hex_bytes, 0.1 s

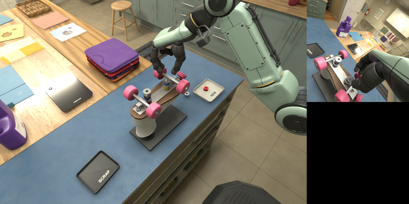R 34 407 490, 1 100 0, -91 0 40, 28, tips 20 33 148, 30 80 150, 8 80 149, -13 49 80. Camera 704, -2 76 64, 100 3 0

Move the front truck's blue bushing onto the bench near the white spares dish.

7FC808818800800800C15800800800800800800800800800800800800
